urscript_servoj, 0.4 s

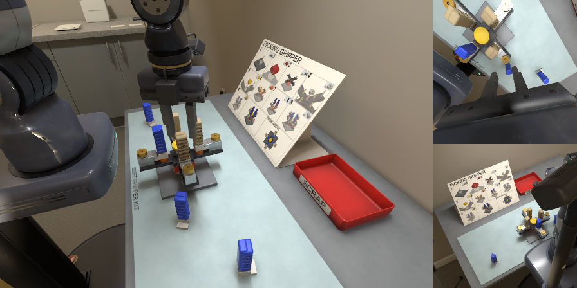R joints 21 15 117 0 48 96, 335 -106 222, 0 -1 -100, 89 -45 1, 33. Torso joints 538. Base. Camera 293 -478 466, 23 76 -61, 95 -31 -3
servoj([0.3667, 0.2549, 2.0469, -0.0054, 0.8337, 1.6746])
rq_move(179)
set_torso([0.538])
set_base([0.000, 0.000, 0.0000])

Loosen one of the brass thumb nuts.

servoj([0.3719, 0.3159, 2.0643, 0.0034, 0.7564, 1.9735])
